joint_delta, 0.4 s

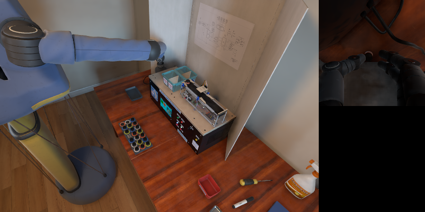R joints 75 9 -107 56 -60 -7 6, 931 -4 57, 13 2 -99, -67 74 -7, 31, tips 0 -27 176, 15 26 178, -15 26 178. Torso joints 896. Base. Camera 91 -1060 1077, 43 56 -71, 80 -60 1

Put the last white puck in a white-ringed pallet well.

R493488496463508512480499t500501500i500499500m500500500 B500500500
